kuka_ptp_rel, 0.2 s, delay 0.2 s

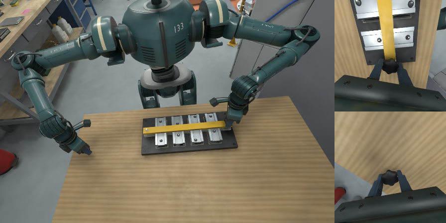R joints 68 86 -83 112 -97 76 -110, 360 -423 956, 0 0 -100, 69 73 0, 38. L joints 82 60 -92 125 82 -85 131, 363 224 991, 0 -1 -100, -91 41 0, 38. Torso joints 476. Base. Camera 679 -38 1601, -57 1 -82, 15 98 -9

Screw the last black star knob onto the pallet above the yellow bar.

R: PTP_REL {A1 0.54, A2 -4.23, A3 1.28, A4 5.08, A5 -0.49, A6 3.27, A7 -3.33}
R: GRIP(26.4)
L: PTP_REL {A1 0.01, A2 0.02, A3 0.00, A4 0.05, A5 -0.01, A6 -0.01, A7 0.04}
L: GRIP(26.6)
